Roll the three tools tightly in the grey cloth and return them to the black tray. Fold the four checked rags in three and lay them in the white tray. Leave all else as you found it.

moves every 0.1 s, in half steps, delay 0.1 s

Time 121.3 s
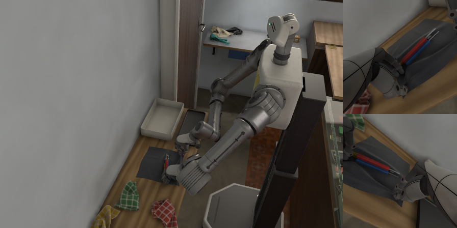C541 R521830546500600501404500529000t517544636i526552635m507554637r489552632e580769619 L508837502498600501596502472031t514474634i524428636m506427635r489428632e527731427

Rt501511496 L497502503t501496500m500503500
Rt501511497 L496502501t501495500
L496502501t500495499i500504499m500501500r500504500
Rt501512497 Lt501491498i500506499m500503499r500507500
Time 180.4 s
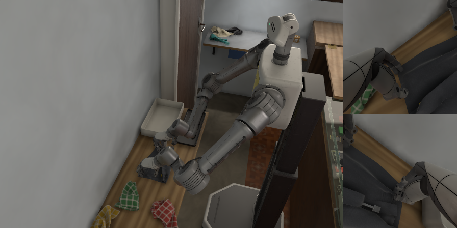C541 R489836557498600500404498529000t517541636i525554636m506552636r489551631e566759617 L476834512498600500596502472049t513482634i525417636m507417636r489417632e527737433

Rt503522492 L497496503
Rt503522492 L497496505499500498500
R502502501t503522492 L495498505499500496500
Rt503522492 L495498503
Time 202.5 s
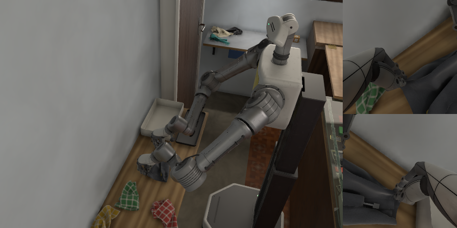C541 R487829557496600501404496529000t517543635i526554636m506553635r489551631e564756619 L473828513497600500596503472000t517459635i526447635m506448636r488449631e524734434

R518486499501500504500t502519493 L525474493502500506500t502479492
R518488497502500506500t502519493 L527478493502500506500t502479492
R520490497502500508500t502519493 L529478492502500508500t502479492e511494480
R524490496502500508500t502519493 L533478493502500508500t502479492
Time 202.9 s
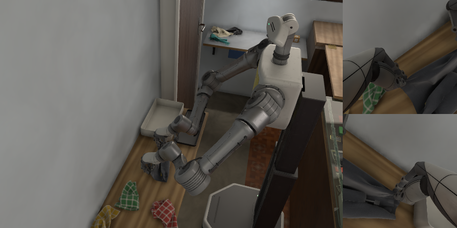C541 R490826556492600502405492529000t517543635i526554636m506553635r489551631e566757621 L478823511493600502596507472000t517459635i526447635m506448636r488449631e527733428

R524492496502500508500t502519493 L535482491502500506500t502479492
R524494496502500508500t502519493e505504503 L537488492502500508500t502479492
R526496495502500508500t502519493 L539492490502500508500t502479492
R528500495504500509500t502519493 L543500489503500510500t502479492
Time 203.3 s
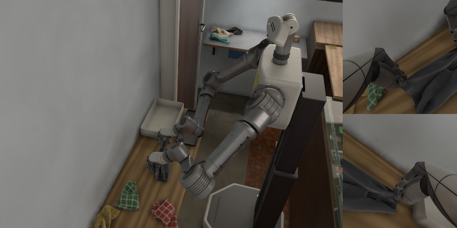C541 R495825555486599503405486528000t517543635i526554636m506553635r489551631e568758622 L485819509487599503595514472000t517459635i526448635m506448636r488449631e531732423

R530502494503500510500t502519493 L547504490503500510500t502479492
R529502492503500510500t502519493 L551506489503500510500t502479492e529516484
R528504495503500510500t502519493 L547506490503500510500t502479492e526514487
R522504496502500508500t502519493 L537508490502500508500t502479492e522514490
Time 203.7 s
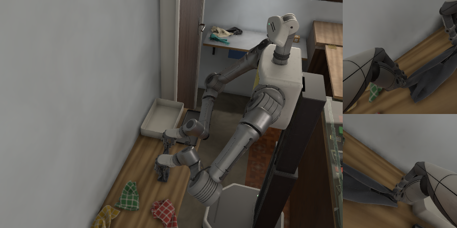C541 R500825553479598505406479528000t517543635i526554636m506553635r489551631e571761622 L494820506480598506594521473000t517459635i526448635m506448636r488449631e537736419

R514502498501500504500t502519493 L524506496t502479492e514510492
Rt502519493 L510502499501500502500t502479492e505504497
Rt502519493 Lt502479492e498500501
Rt502519493 Lt502479492
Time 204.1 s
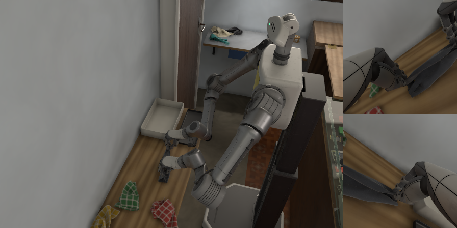C541 R502826553477597506407476528000t517543635i526554636m506553635r489551631e573763622 L498821505477597507593524473000t517459635i526447635m506448636r488449631e541738417

Rt502519493 Lt502479492
Rt502519493 Lt502479492
R506500500499500498500t502519493 L508502498499500498500t502479492
R512504499498500494500t502519493 L515508496498500494500t502479492
R516506498497500490500t502519493 L521514494497500490500t502479492
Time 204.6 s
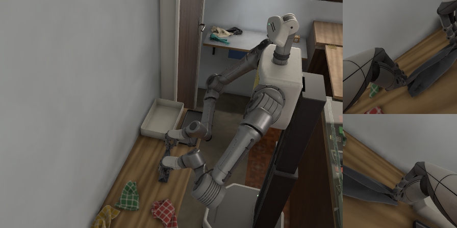C541 R502826553477597506407477528000t517543635i526554636m506553635r489551631e573763622 L498821505477597506593524473000t517459635i526447635m506448636r488449631e541738417

R518508497497500488500t502519493 L525518493496500486500t502479492
R518510497496500486500t502519493 L525520493496500486500t502479492
R516510498496500486500t502519493 L521520494496500486500t502479493
R512510499497500488500t502519493e496496501 L518520497495500489500t502479493
